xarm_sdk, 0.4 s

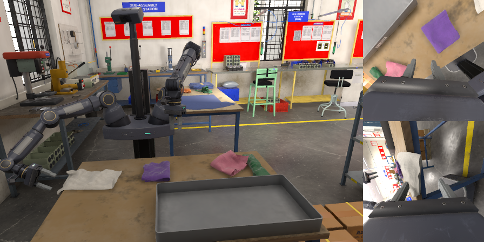R 469 -436 -3, 9 89 -44, -4 -44 -90, 78. L 441 224 248, 14 0 -99, -70 -71 -10, 40. Base. Camera 1581 164 665, -95 7 -32, 9 100 -3
right.set_servo_cartesian([468.9, -435.6, -3.0, -116.0, 0.1, -5.7])
right.set_gripper_position(605)
left.set_servo_cartesian([440.9, 224.4, 247.9, -174.4, -5.5, -44.9])
left.set_gripper_position(309)
base.move(0.0, 0.0, 0.0)

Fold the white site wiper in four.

right.set_servo_cartesian([467.6, -427.9, -11.6, -111.9, 0.1, -5.7])
left.set_servo_cartesian([440.9, 224.4, 247.8, -174.5, -5.5, -44.9])
base.move(0.0, 0.1, 0.0)
